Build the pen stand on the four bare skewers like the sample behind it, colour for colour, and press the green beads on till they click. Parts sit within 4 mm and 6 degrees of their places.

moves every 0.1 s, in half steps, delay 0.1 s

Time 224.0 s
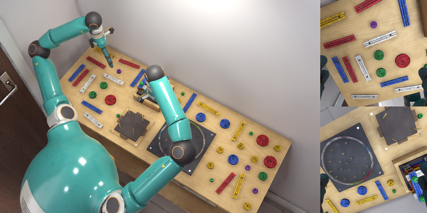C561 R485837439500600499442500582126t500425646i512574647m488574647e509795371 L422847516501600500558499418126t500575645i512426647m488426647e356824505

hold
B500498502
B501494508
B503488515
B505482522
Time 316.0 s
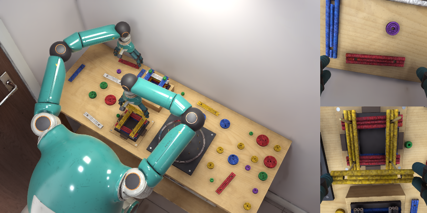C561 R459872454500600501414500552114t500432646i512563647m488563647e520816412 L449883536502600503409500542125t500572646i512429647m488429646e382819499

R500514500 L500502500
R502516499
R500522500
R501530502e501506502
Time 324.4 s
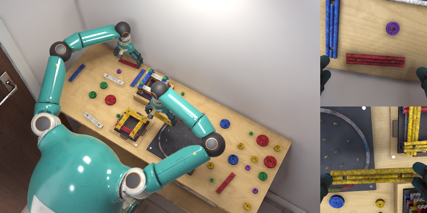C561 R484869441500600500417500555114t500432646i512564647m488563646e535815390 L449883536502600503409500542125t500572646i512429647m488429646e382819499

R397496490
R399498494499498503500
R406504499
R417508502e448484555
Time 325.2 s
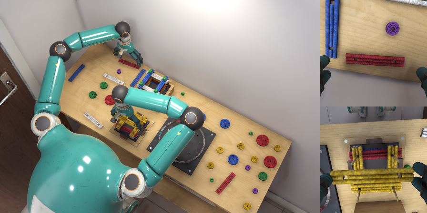C561 R450871439500600500416500554114t500432646i512564647m488563646e519811411 L449883536502600503409500542125t500572646i512429647m488429646e382819499

hold
R495504496500498500500 L500508504t500502500i500498500m500499500
R491508491 L500518509501502502500
R491506491 L499536510501504502500
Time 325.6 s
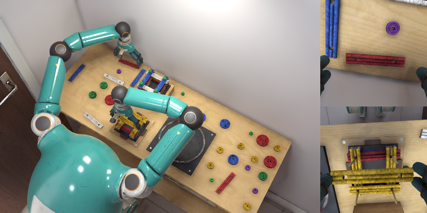C561 R449872438500600500415500553114t500432646i512564647m488563646e519811411 L449885536501600503409500542126t500573645i512428647m488428646e383820499

R494506494 L499548507500504500500
R496508497 L500546504
R499512498 L499536503
R500514500 L500524500
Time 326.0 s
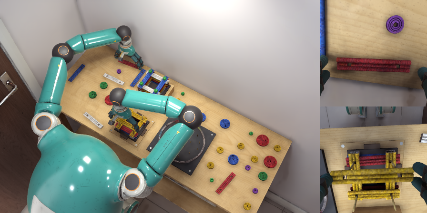C561 R448873438500600500415500553114t500432646i512564647m488563646e518812412 L449893538501600503410500544126t500574645i512427647m488428646e383824500

R500516500 L499520498
R501522502 L500520500
R501530502 L502518499i500503501
R503538501 L503516496503500505500i500504501
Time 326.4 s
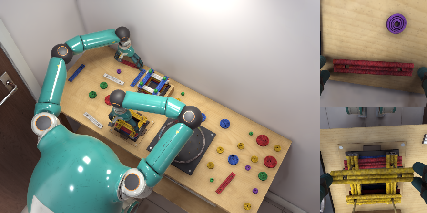C561 R448878437500600500415500553114t500432646i512564647m488563646e518814413 L448894538504600502410503544126t500574645i512425646m488428646e382825500

R503542501 Li500505501
R501532502
R501520502 Li500505502
R503510501
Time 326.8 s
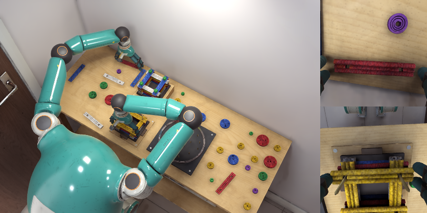C561 R448885437500600500415500553114t500432646i512564647m488563646e519818415 L448894538505600502410503544126t500574645i512426645m488428646e382825500

Rt500510502i500493501m500491502 Li500505503
hold
R501500502 Li500506503
hold
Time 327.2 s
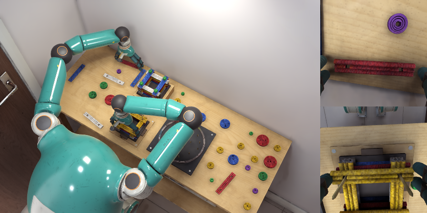C561 R448886437500600500415500553114t500432646i512563647m488563647e519819415 L449894538505600502410504544126t500574645i512426646m488428646e382825500

hold
Li500506503
R502502504
Li500507503
hold
Li500507502
hold
R501500502t500505501i500497501m500495501 L500514500t500495500i500506500m500506500
R501498502t500499500i500499500m500499500 L500508500
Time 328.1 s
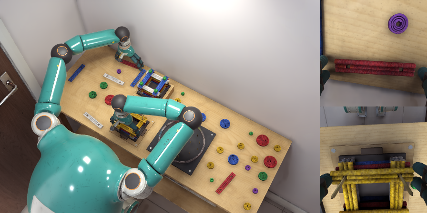C561 R448886437500600500415500553114t500432646i512563647m488563647e519819415 L449894538505600502410504544126t500574646i512427646m488428646e382825500

R501490502t500499500i500502500m500502500e497484495 L499504498t500496500m500506500
R500480500t500498500i500503500m500503500e499484494 Lt500496500i500508501m500505500
R502462499t500497500i500504500m500504500e499478489 Li500509501m500506500
R504440498500502500500t500495500i500507500m500507500 Lt500497500i500509502m500505500
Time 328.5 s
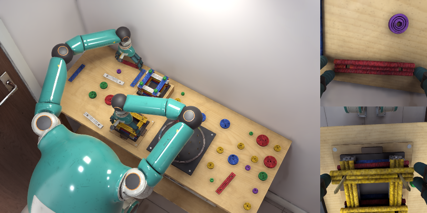C561 R448881437500600500415500553121t500428645i512567647m488567646e519815413 L449894538503600502410502544117t500567646i512429645m488437646e382825500

R518432490500506500500t500498500 Lt500502500i500510502m500500501
R541440475500514500500i500503500 Li500510502m500499500
R566456462500526500500 Li500507501
R581474452500536500500 Lt500496501i500501501m500504501
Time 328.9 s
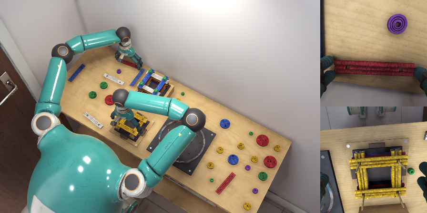C561 R455869434500600500420500560126t500426645i512573646m488573646e525809402 L448895538502600503410501544116t500570645i512437646m488436646e383825500

R588488448498542501500e559496395 L500494500t500491502i500502501m500506501
R591498446498544501500 L500482500
R591504446500544500500 L495468491500504500500i500504501
R591510446499544498500 L485456472500508500500t500496501i500506501m500504501e472464495
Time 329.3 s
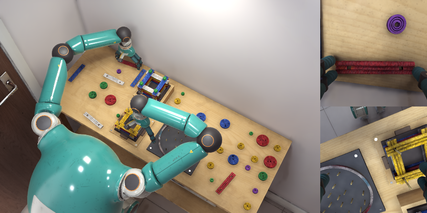C561 R477867421500600501447499585126t500426645i512573646m488573646e538811378 L448891537502600503411500545104t500562647i512439647m488442647e382823500

R590512447499544498500 L474452448500518500500t500496500i500506500m500504500
R590514447500546500500 L467456427500534500500t500499498i500503499
R590516447500544500500 L467462413498544501500t500499498i500502499
R584516450499542498500 L473468412498544501500t500498498i500503499m500503499
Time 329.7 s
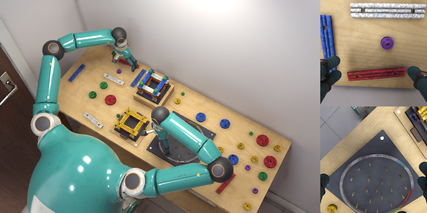C561 R497870410500600501478499598126t500426645i512573646m488573646e543817350 L442881522502600504423500564097t500559646i512445647m488446647e369814498

R552510470497526499500 L487482446498528501500t500496500i500505500
L496496484t500495500i500505500m500504500
Lt500495500i500506500m500505500
Li500505500m500505500
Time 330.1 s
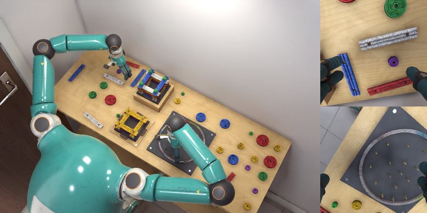C561 R504871406500600500490500599126t500426645i512573646m488573646e542818342 L440879515502600503432500573087t500554646i512450646m488450647e366813497

Lt500497500i500505500m500505500
Lt500497500i500505500m500505500
R500500500 L500500500t500496500i500505500m500505500
Lt500496500i500505500m500505500
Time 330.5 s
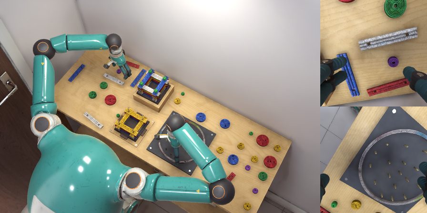C561 R504871406500600500490500599126t500426645i512573646m488573646e542818342 L440879515502600503432500573078t500551645i512455646m488455647e366813497

Lt500496500i500505500m500505500
Lt500496500i500505500m500505500
Lt500496500i500505500m500505500
Lt500496500i500505500m500505500
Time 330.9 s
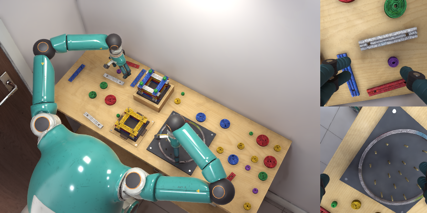C561 R504871406500600500490500599126t500426645i512573646m488573646e542818342 L440879515502600503432500573068t500546645i512461646m488461647e366813497

Lt500495500i500505500m500505500
Lt500495500i500505500m500505500
Lt500495500i500505500m500505500
Lt500495500i500505500m500505500
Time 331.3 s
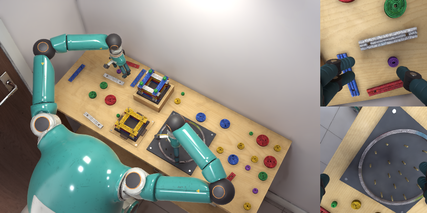C561 R504871406500600500490500599126t500426645i512573646m488573646e542818342 L440879515502600503432500573055t500540645i512468647m488467647e366813497

Lt500495500i500505500m500505500
Lt500495500i500505500m500505500
Lt500495500i500505500m500505500
Lt500495500i500505500m500505500
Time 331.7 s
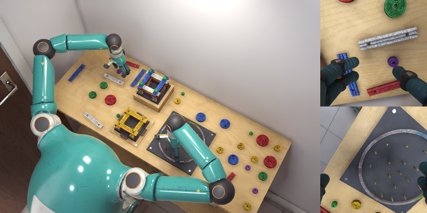C561 R504871406500600500490500599126t500426645i512573646m488573646e542818342 L440879515502600503432500573043t500534645i512473647m488473647e366813497

Lt500495500i500505500m500505500
Lt500495500i500505500m500505500
Lt500495500i500505500m500505500
Lt500495500i500505500m500505500
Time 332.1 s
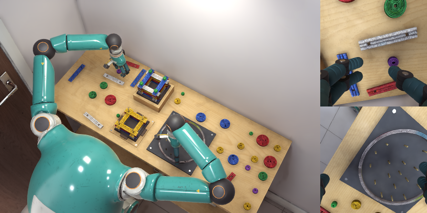C561 R504871406500600500490500599126t500426645i512573646m488573646e542818342 L440879515502600503432500573031t500528645i512479647m488479647e366813497

Lt500495500i500505500m500505500
Lt500495500i500505500m500505500
Lt500495500i500505500m500505500
Lt500495500i500505500m500505500
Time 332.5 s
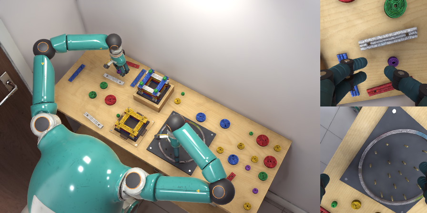C561 R504871406500600500490500599126t500426645i512573646m488573646e542818342 L440879515502600503432500573019t500522645i512485647m488485647e366813497

Lt500495500i500505500m500505500
Lt500495500i500505500m500505500
Lt500495500i500505500m500505500
Lt500495500i500505500m500505500
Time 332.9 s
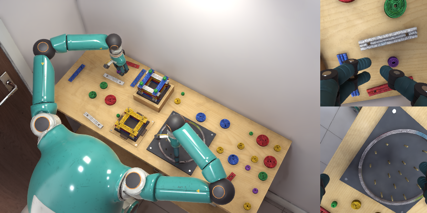C561 R504871406500600500490500599126t500426645i512573646m488573646e542818342 L440879515502600503432500573008t500515645i512491647m488490647e366813497

Lt500495500i500505500m500506500
Lt500495500
L501500502t500504500i500491500m500491500
L504502512500496500500t500514500i500481500m500481500
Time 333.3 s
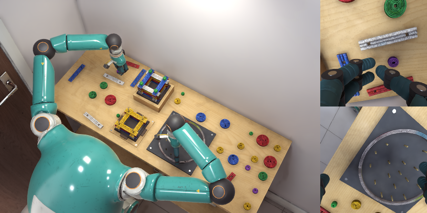C561 R504871406500600500490500599126t500426645i512573646m488573646e542818342 L440879515502600503432500573000t500510645i512495647m488495647e366813497

L508504523500492500500t500522500i500474500m500474500
L513508536500482500500t500526500i500472500m500472500
L518510545500472500500t500527500i500472500m500472500
L518510550500468500500t500527500i500472500m500472500
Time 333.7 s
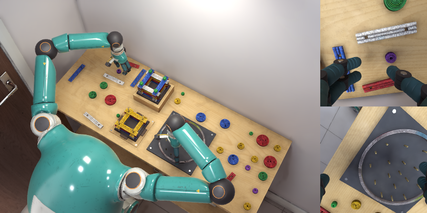C561 R504871406500600500490500599126t500426645i512573646m488573646e542818342 L443880522502600502423500563062t500540646i512461647m488462647e371815498

L518510550502470499500t500527499i500473499m500472499
L518508550502470499500t500525499i500475499m500475499
L516508546500472500500t500517499
L512506535500480500500
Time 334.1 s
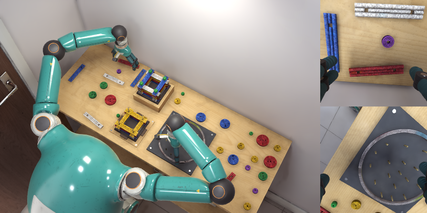C561 R504871406500600500490500599126t500426645i512573646m488573646e542818342 L446882532502600503411500546120t500569646i512432647m488432647e379818499

L508504523503490501500
L504502512503496501500t500500501
Lt500499500
hold
